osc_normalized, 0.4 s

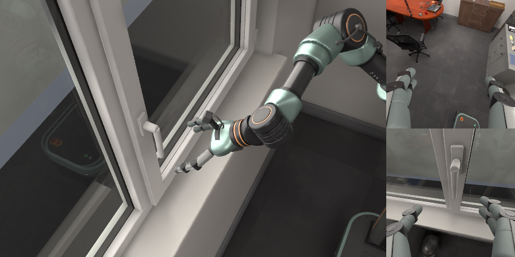R 500 -685 1441, 17 -78 -60, -98 -21 0, 109, tips 0 -64 146, 12 63 147, -12 63 147. L 359 507 1567, 67 20 -71, 32 -95 3, 126, tips 0 75 145, 12 -74 147, -12 -74 147. Camera 990 -348 2312, -50 -32 -80, -47 88 -6

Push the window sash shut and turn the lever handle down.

done
